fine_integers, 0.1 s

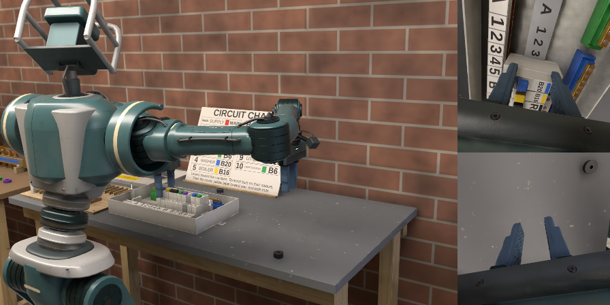R 380 -426 145, 0 0 -100, -100 0 0, 30. L 363 15 67, 0 -1 -100, 100 -1 0, 44. Base. Camera -846 -1101 569, 79 57 -23, 57 -82 -3
38046,-42634,14529,22178,-22237,35,2992,36299,1489,6705,22313,22067,-61,4414,0,0,0

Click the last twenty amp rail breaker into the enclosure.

38149,-42654,14438,22168,-22229,13,2992,36285,1609,4910,22346,22105,-67,3513,-1,-4,-1
